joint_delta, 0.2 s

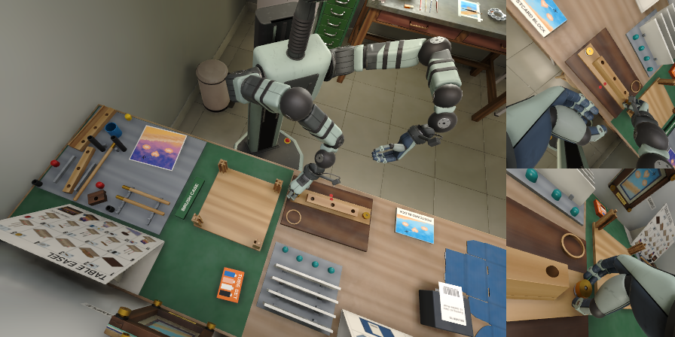R joints 126 -12 42 100 71 -22 76, 464 -112 45, 0 0 -100, 30 -95 0, 33, tips 12 17 104, 20 62 105, 5 62 105, -8 34 55. L joints 130 50 64 94 55 -52 33, 474 141 244, -32 -91 -27, -39 -14 91, 20, tips 12 -23 105, 18 -55 105, 3 -55 105, -10 -56 102. Torso joints 648. Base. Camera 687 -414 962, -38 17 -91, 34 94 3

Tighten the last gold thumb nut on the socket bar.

R513510499537478544472499t500500500i500500500m500501500r500500499 L500500500501500500501499t500500500i500500500m500501500r500500500 B500500500
